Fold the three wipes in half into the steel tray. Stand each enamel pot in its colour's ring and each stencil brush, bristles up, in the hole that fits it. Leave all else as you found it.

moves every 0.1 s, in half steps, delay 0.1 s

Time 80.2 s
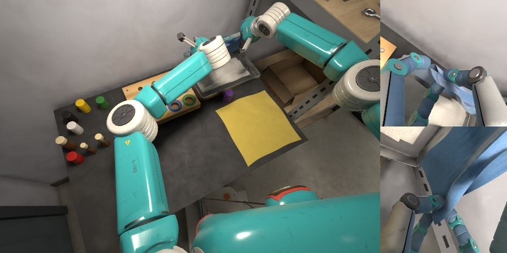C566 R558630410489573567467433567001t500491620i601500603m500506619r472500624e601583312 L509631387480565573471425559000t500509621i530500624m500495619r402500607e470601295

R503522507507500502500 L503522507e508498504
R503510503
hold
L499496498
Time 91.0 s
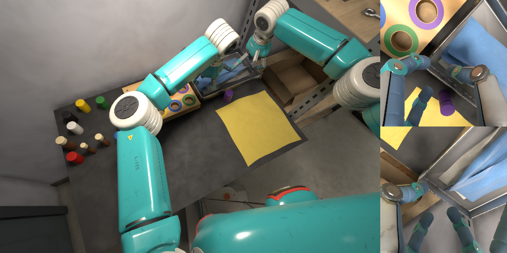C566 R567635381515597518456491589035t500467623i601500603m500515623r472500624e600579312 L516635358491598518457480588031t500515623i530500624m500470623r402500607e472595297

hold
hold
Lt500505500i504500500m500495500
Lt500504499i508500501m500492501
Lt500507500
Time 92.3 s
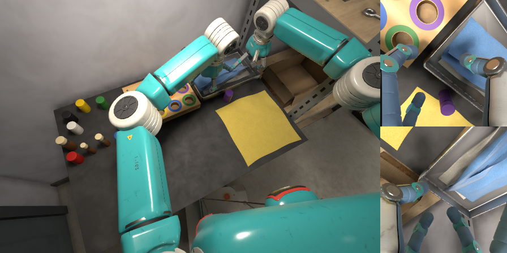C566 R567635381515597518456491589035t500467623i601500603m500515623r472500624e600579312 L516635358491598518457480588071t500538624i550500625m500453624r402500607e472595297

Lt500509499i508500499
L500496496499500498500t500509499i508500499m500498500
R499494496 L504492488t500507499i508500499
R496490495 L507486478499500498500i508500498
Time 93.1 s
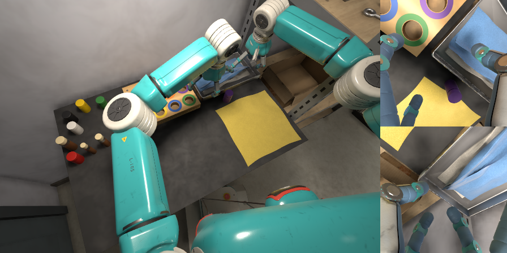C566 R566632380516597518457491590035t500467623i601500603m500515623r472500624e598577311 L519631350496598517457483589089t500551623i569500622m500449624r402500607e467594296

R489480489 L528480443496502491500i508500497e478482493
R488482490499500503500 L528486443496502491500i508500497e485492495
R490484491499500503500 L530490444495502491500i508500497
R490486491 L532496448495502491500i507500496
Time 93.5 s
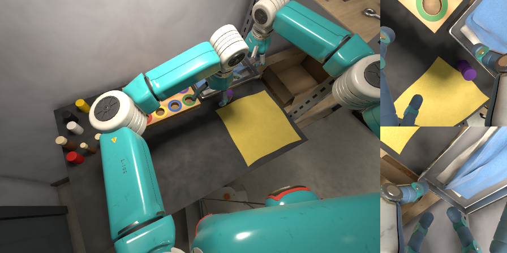C566 R563628378514598516457491590035t500467623i601500603m500515623r472500624e596575310 L526627336503599514457489590089t500551623i579500618m500449624r402500607e463592295

R489488489498500501500 L532500449497502493500i507500496
R489490489 L535506451495500493500i507500496
R492490490499500503500 L541512455495500493500i506500496
R492490490499500503500 L544518458495500493500i505500497
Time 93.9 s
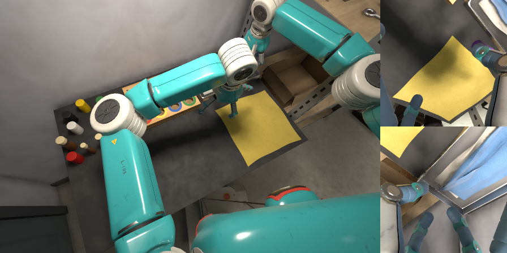C566 R560626377514598515457492590035t500467623i601500603m500515623r472500624e596574309 L533629327508599511457493590089t500551623i586500614m500449624r402500607e465595295

R492490490499500503500 L545524460496500495500i504500497
R489492489499500503500 L545528462496500495500
R492494490499500503500 L545528466496500495500i503500499
R495496491499500503500 L541526472496500495500i502500499
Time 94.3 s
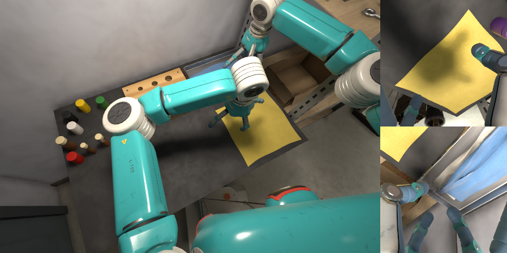C566 R558625375512598514458492590035t500467623i601500603m500515623r472500624e597573310 L543635318512599508457498590089t500551623i589500612m500449624r402500607e470601296

R495496493 L531522480i502500499
R496496495498500501500 L520516486499500498500i503500498
L510506492
L503500497i503500498
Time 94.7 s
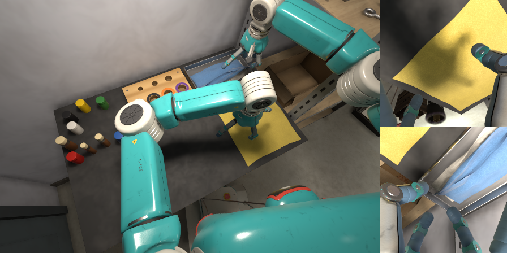C566 R558625374511599513458493590035t500467623i601500603m500515623r472500624e596573310 L549639315514599507457500590089t500551623i593500610m500449624r402500607e473604296

Li503500498
Li503500498
L501498497i503500498
L501506497
L500514500i501500499
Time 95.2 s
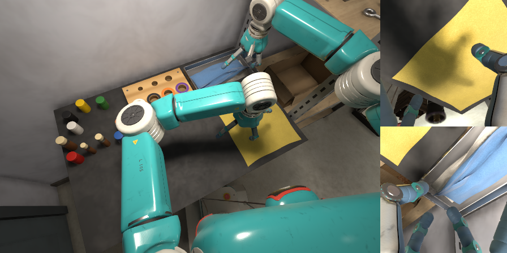C566 R558625374511599513458493590035t500467623i601500603m500515623r472500624e596573310 L549640314515599507457500590089t500551623i598500607m500449624r402500607e473604296

L500524500i502500498
L500534500
L499542498i501500499
L499546498i501500499
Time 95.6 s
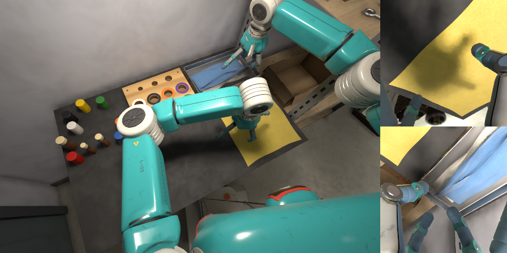C566 R558625374511599513458493590035t500467623i601500603m500515623r472500624e596573310 L549647315514599507457500590089t500551623i600500605m500449624r402500607e473608294

L500544500499502498500i501500499
L500538500
L500528500i501500499
L501518497i501500499
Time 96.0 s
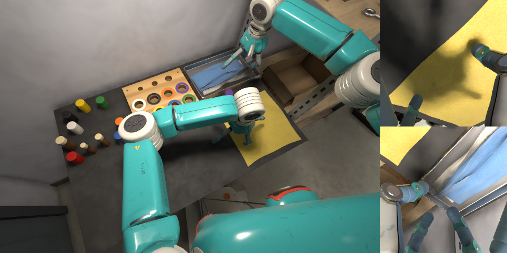C566 R558625374511599513458493590035t500467623i601500603m500515623r472500624e596573310 L549656315515599506458501591089t500551623i601500604m500449624r402500607e472613292

L501508497
hold
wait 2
L499498498
L499502498
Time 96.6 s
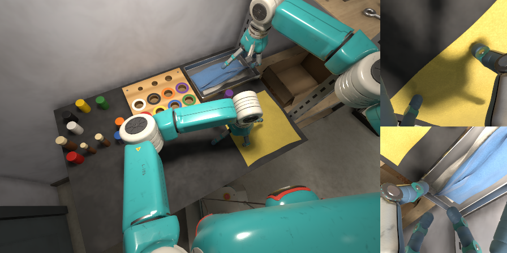C566 R558625374511599513458493590035t500467623i601500603m500515623r472500624e596573310 L549658315515599506458501591089t500551623i601500603m500449624r402500607e472613292

L500502500
L502502499
L502502499
L501502497
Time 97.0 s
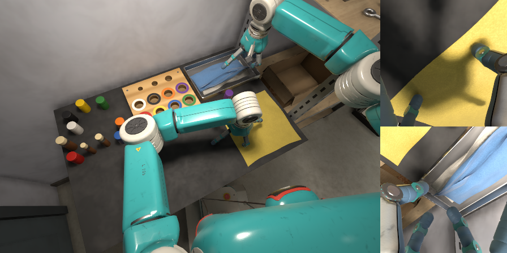C566 R558625374511599513458493590035t500467623i601500603m500515623r472500624e596573310 L549659315515599506458501591089t500551623i601500603m500449624r402500607e472614292

L501502497
L502504499
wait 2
L499502496500500500500
L493502494
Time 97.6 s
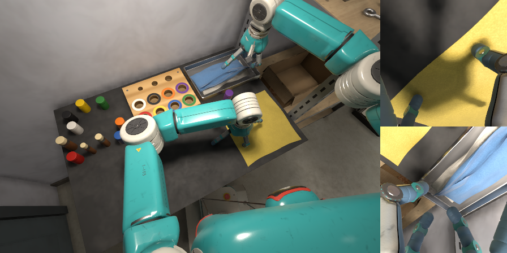C566 R558625374511599513458493590035t500467623i601500603m500515623r472500624e596573309 L549660315515599507458500591089t500551623i601500603m500449623r402500607e472614292

L486502490
L477504485
L470506481
L464506479
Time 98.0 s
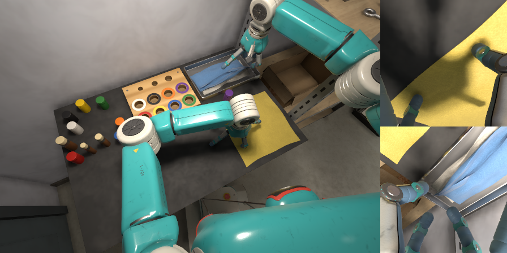C566 R558625374511599513458493590035t500467623i601500603m500515623r472500624e596573309 L546660313516598507458500591089t500552623i601500603m500449623r402500607e468615290

L461508476m500499500
L459508477
L459510477
L460510474
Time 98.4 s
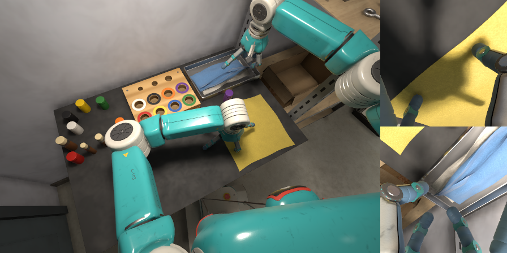C566 R558625374511599513458493590035t500467623i601500603m500515623r472500624e596573310 L539660309516598507458500591089t500552623i601500603m500449623r402500607e460615287

L459510475m500498501
L457510476
L459512475m500499501
L459512475
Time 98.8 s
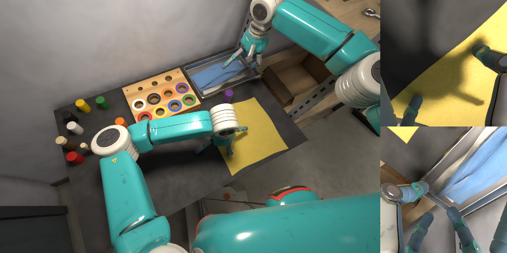C566 R558625374511599513458493590035t500467623i601500603m500515623r472500624e596573310 L532660305517598507458500591089t500551623i601500603m500448623r402500607e453615283

L456512474m500500501
L456512474
L456512474
L456512474
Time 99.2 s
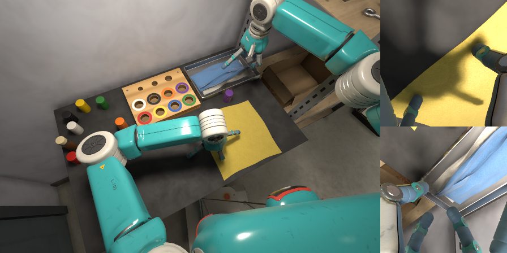C566 R558625374511599513458493590035t500467623i601500603m500515623r472500624e596573309 L525660301517598507458500591089t500551623i601500603m500449623r402500607e446614278

L454512474
L454512474
L457514476m500501500
L457512476
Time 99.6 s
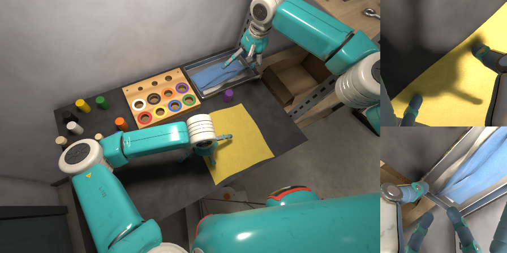C566 R558625374511599513458493590035t500467623i601500603m500515623r472500624e596573309 L517660297517598507458500591089t500551623i601500603m500449623r402500607e438613272

L454512474
L454512474
L457512476
L461512476m500500501
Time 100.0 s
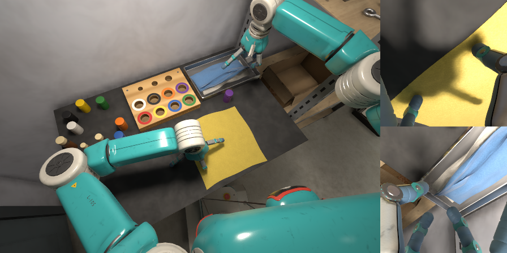C566 R558625374511599513458493590035t500467623i601500603m500515623r472500624e596573309 L509660293517598508458500591089t500552623i601500603m500449623r402500607e432610265

L467512480m500501501
L473512485
L478510487m500502501
hold
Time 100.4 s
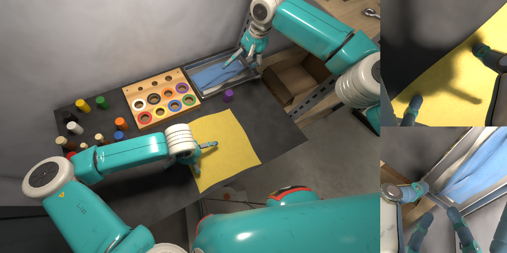C566 R558625374511599513458493590035t500467623i601500603m500515623r472500624e596573309 L505660291517598507458500591089t500552623i601500603m500449623r402500607e428608261

hold
hold
L494494496501500502500
L492490495499500503500
